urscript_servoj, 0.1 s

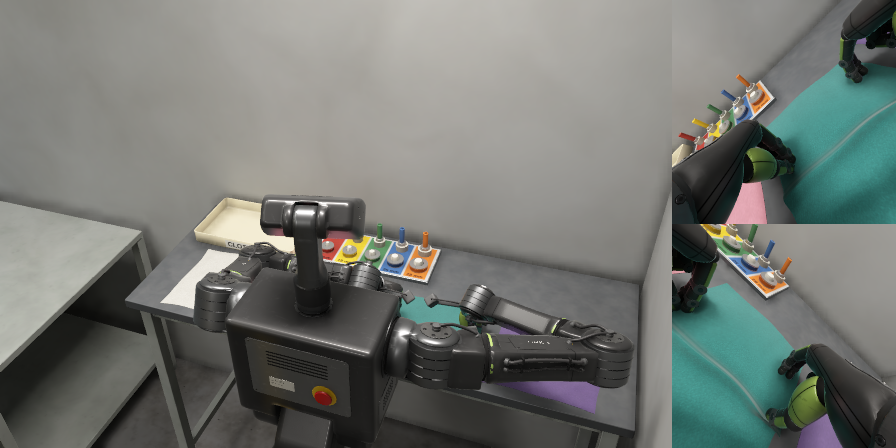R joints 75 70 -94 134 -141 63 -112, 403 -226 15, 0 0 -100, 99 14 0, 51, tips 15 11 125, 24 76 125, 6 77 125, -10 40 66, -21 39 60. L joints 65 17 -84 118 31 -98 84, 398 -32 16, 0 -1 -100, -99 15 0, 0, tips 15 -42 126, 24 -52 126, 6 -50 126, -10 -40 66, -21 -39 60. Torso joints 389. Base. Camera -787 -394 1172, 76 32 -57, 36 -93 -5
servoj([1.3105, 1.2141, -1.6381, 2.3320, -2.4565, 1.1057, -1.9461]) # right
rq_move(120) # right
set_thumb([0.015, 0.011, 0.125]) # right
set_index([0.024, 0.076, 0.125]) # right
set_middle([0.006, 0.077, 0.125]) # right
set_ring([-0.010, 0.040, 0.066]) # right
set_little([-0.021, 0.039, 0.060]) # right
servoj([1.1316, 0.2889, -1.4625, 2.0650, 0.5329, -1.7026, 1.4672]) # left
rq_move(255) # left
set_thumb([0.015, -0.042, 0.126]) # left
set_index([0.024, -0.052, 0.126]) # left
set_middle([0.006, -0.050, 0.126]) # left
set_ring([-0.010, -0.040, 0.066]) # left
set_little([-0.021, -0.039, 0.060]) # left
set_torso([0.389])
set_base([0.000, 0.000, 0.0000])

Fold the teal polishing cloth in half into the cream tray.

servoj([1.3073, 1.2019, -1.6378, 2.3122, -2.4619, 1.0978, -1.9475]) # right
rq_move(160) # right
set_thumb([0.015, 0.018, 0.124]) # right
set_index([0.024, 0.077, 0.126]) # right
set_middle([0.006, 0.078, 0.125]) # right
servoj([1.1291, 0.2918, -1.4634, 2.0545, 0.5337, -1.6919, 1.4618]) # left
set_thumb([0.017, -0.067, 0.116]) # left
set_index([0.021, -0.041, 0.121]) # left
set_middle([0.005, -0.040, 0.120]) # left
set_ring([-0.010, -0.040, 0.064]) # left
set_little([-0.021, -0.039, 0.058]) # left
